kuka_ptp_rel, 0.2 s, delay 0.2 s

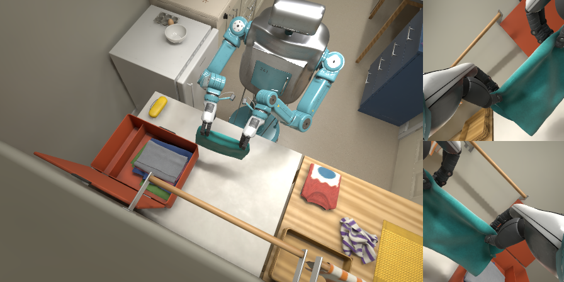R joints 58 12 -24 105 15 -86 20, 626 -124 333, 43 8 -90, 88 17 44, 4, tips 16 36 124, 21 55 125, 3 54 126. L joints 64 1 -40 101 -5 -98 41, 604 44 332, 43 2 -90, -90 -5 -43, 3, tips 16 -36 124, 22 -53 126, 5 -54 125. Torso joints 318. Base. Camera 1035 102 1278, -37 -18 -91, -47 88 2

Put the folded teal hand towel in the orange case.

R: PTP_REL {A1 -0.05, A2 0.05, A3 0.04, A4 0.23, A5 0.02, A6 -0.13, A7 0.03}
R: GRIP(0.2)
L: PTP_REL {A1 0.01, A2 -0.03, A3 -0.05, A4 0.17, A5 -0.06, A6 -0.16, A7 0.01}
L: GRIP(0.0)
SET_base({forward 38.7, left -46.7, turn_left -1.01})
